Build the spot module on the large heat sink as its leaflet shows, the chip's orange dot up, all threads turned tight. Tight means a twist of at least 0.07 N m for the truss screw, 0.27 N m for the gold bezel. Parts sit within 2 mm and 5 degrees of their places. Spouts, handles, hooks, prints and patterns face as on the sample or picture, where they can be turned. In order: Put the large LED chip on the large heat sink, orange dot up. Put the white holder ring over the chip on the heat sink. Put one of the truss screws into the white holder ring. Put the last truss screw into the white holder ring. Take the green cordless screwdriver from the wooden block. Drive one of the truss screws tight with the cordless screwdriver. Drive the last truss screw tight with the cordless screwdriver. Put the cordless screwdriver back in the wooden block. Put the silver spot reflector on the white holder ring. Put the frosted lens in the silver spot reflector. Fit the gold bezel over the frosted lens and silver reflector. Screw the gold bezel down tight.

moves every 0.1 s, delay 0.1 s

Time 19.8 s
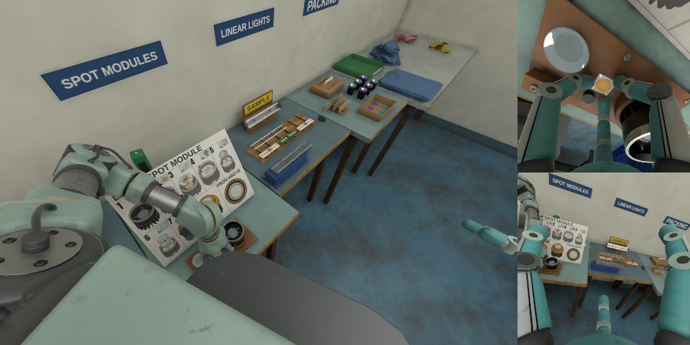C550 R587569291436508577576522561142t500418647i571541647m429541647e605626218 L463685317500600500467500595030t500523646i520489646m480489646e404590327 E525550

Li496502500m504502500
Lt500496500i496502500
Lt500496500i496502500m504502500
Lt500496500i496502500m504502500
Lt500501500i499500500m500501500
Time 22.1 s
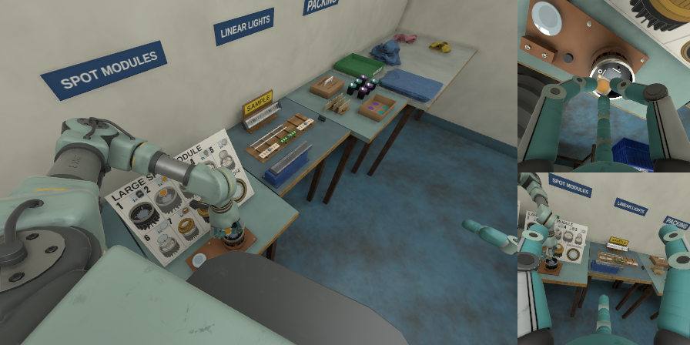C550 R587570291436508577576522561142t500418647i571541647m429541647e605626218 L475663328500600500472500596020t500518646i516491646m484491646e409579335 E525550

L504498504
hold
hold
hold
hold
hold
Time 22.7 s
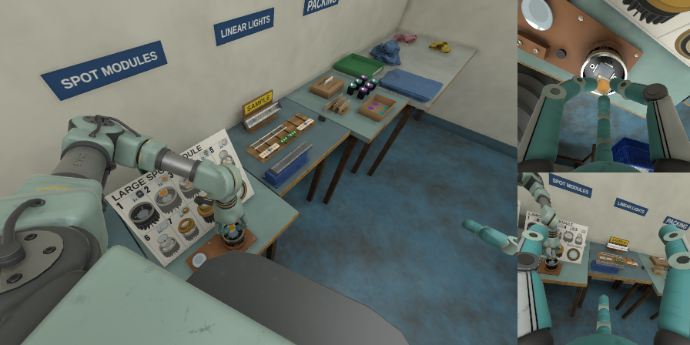C550 R587569291436508577576522561142t500418647i571541647m429541647e605626218 L477663330500600500473500596020t500518646i516491646m484491646e412578336 E525550

L500504499
L500510499500501500500
L500517499
L500520500
L500519500
L500516500
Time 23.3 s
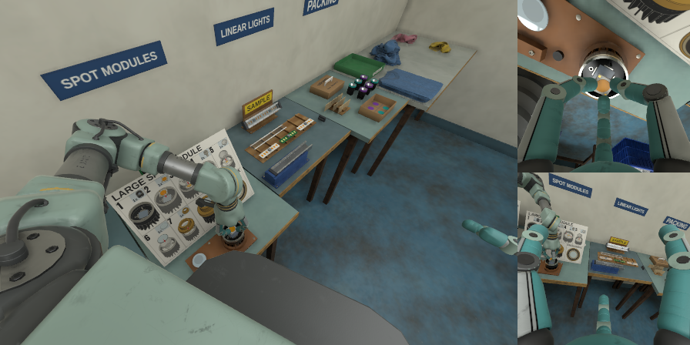C550 R587569291436508577576522561142t500418647i571541647m429541647e605626218 L477667330500600500474500596020t500518646i516491646m484491646e412581336 E525550

L500512499
L500508499
L500505499
hold
hold
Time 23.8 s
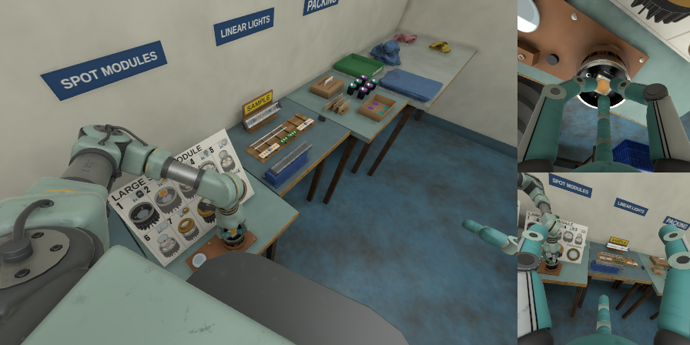C550 R587569291436508577576522561142t500418647i571541647m429541647e605626218 L477672330500600500474500596020t500518646i516491646m484491646e413584335 E525550

hold
Lt500497499i496502498
Lt500500499i499501499m502501499
Lt500503500i502499500m498499500
Lt500503501i502498501m496498501
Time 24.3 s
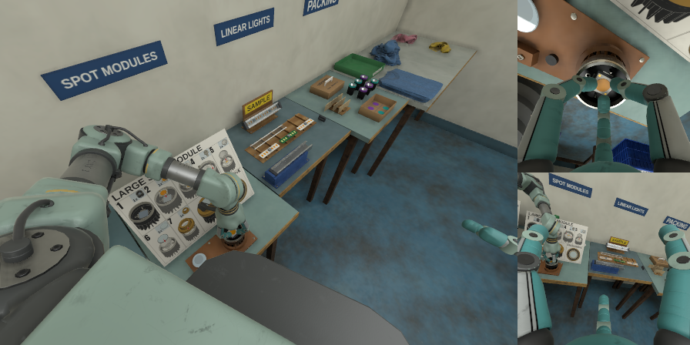C550 R587569291436508577576522561142t500418647i571541647m429541647e605626218 L477672330500600500474500596020t500518646i516491646m485492646e413584335 E525550

Lt500503501i503498501m495497502
Li502499501
Lm494496502
Lm494496502
Lm494496502
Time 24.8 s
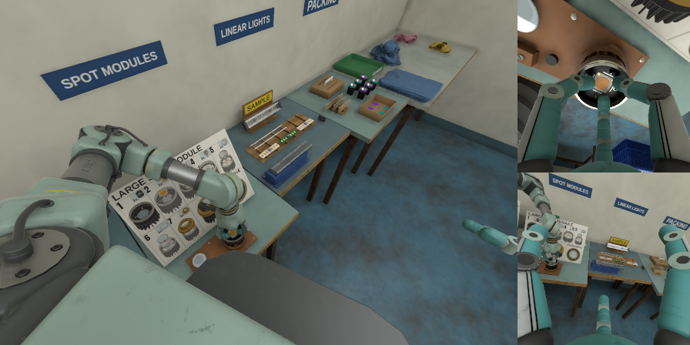C550 R587569291436508577576522561142t500418647i571541647m429541647e605626218 L477672330500600500474500596026t500522647i519489647m484491646e413584335 E525550

Lm494496502
hold
Lm493496502
hold
hold
Li501499500
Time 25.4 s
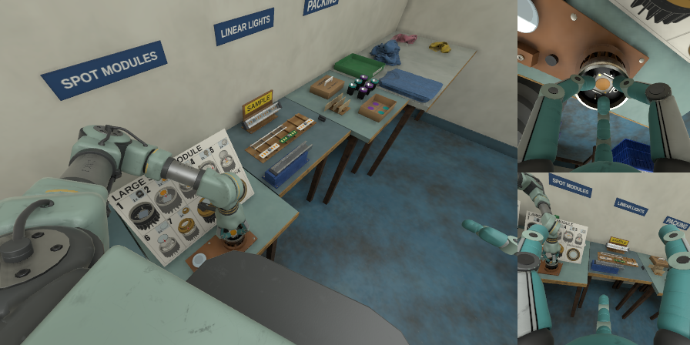C550 R587569291436508577576522561142t500418647i571541647m429541647e605626218 L477672330500600500474500596026t500522647i518490647m482490646e413584335 E525550

Lm493496503
hold
Lm493496503
hold
Lm493496502
Li502499500
Li503499501m492496502
hold
L501499498
L501495498
L500489499t500504500i507497501m488494502
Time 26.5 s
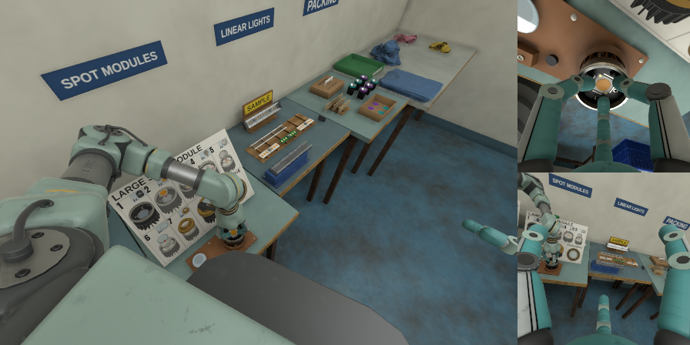C550 R587569291436508577576522561142t500418647i571541647m429541647e605626218 L477672330500600500474500596027t500522647i518489646m482489647e413584335 E525550

L496476501501498500500t500506500i510495501m486492502
L489464504502495501500i507497500m487493501
L479452509504490501500i502499500
L468445513505485501500i499501500m503501499
L460441517506481500500i498501500m507504499
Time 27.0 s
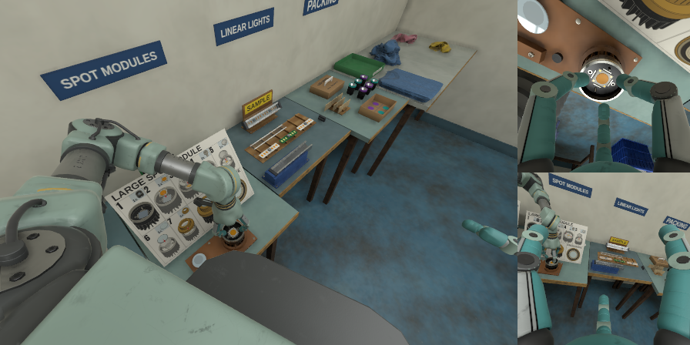C550 R587569291436508577576522561142t500418647i571541647m429541647e605626218 L475664331500600501470499595047t500528647i526485647m468482648e410578335 E525550

L454439519506478500500m508504499
L452439520507477500500
L451438520507477499500
L452438520507477499500
L452438520507477499500
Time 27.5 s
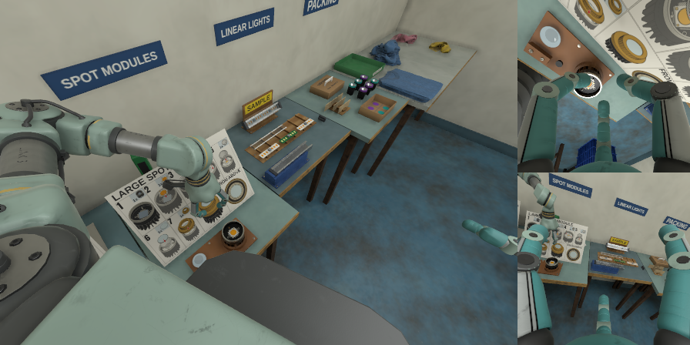C550 R587569291436508577576522561142t500418647i571541647m429541647e606626218 L459642338498600509446491584040t500528647i525486647m475486647e393563327 E525550

L452439520507477498500
L453441519507478498500
L459447517506480498500
L466456514505483498500
L477470509
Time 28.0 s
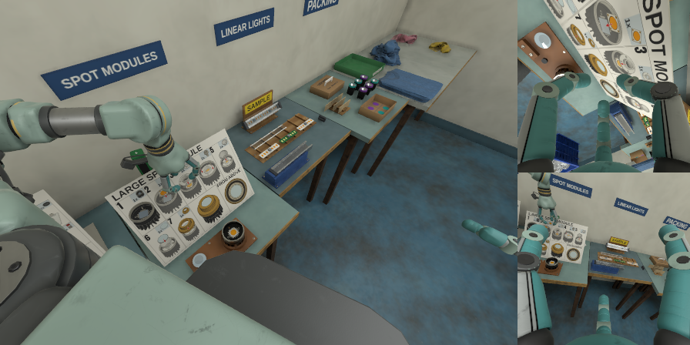C550 R587569291436508577576522561142t500418647i571541647m429541647e606626218 L441620347497598518424486564040t500528647i525486647m476486647e378554311 E525550

hold
hold
L499496500501499500500
L500498499
hold
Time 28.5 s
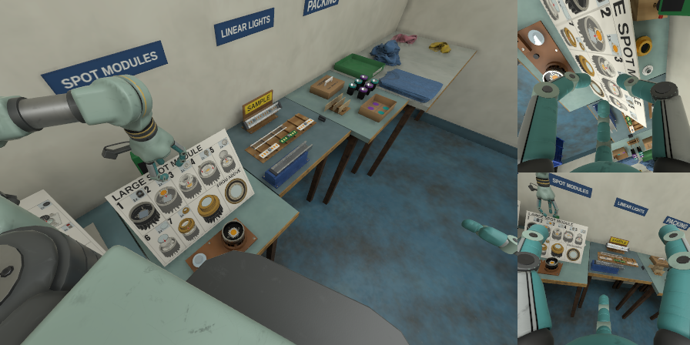C550 R587569291436508577576522561142t500418647i571541647m429541647e606626218 L436612349497598520418486556040t500528647i525486647m476486647e374553306 E525550

hold
hold
B505498500
B513495500
B523492500
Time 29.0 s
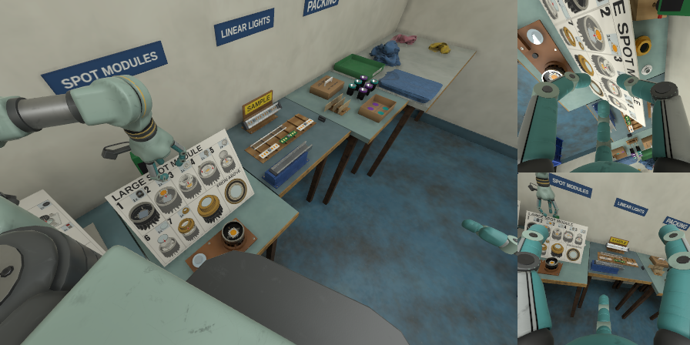C550 R587569291436508577576522561142t500418647i571541647m429541647e606626218 L436612350497598521418486555040t500528647i525486647m476486647e375553307 E525550

B532488500
B541485501
L503499502 B548482501
B553481501
B557479500
